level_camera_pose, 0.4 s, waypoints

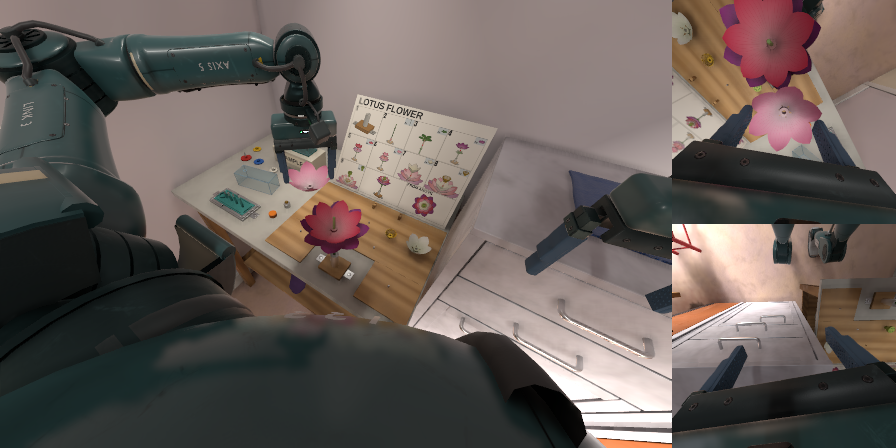R 296 234 118, 0 100 0, -93 0 38, 110. L -58 291 392, -1 100 1, -99 -1 -17, 84. Base. Head 34 49. Camera 536, 0 76 65, 100 0 0
R574559279500600500407500538110 L485573348499600501401499483084 B500500500 E500500

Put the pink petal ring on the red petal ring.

R574559280 L496573341499600500403499475074
